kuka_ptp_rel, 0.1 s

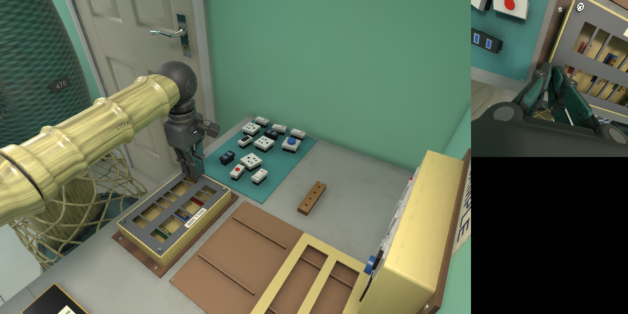R joints 87 36 89 120 -95 -89 95, 602 -30 839, 2 -1 -100, -19 -98 0, 8. Torso joints 564. Camera 924 -485 1321, -31 70 -64, 93 37 -4

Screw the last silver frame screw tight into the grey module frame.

PTP_REL {A1 -0.58, A2 0.14, A3 0.38, A4 0.20, A5 -0.18, A6 -0.64, A7 11.36}
GRIP(0.0)
SET_torso({t1 2.1})
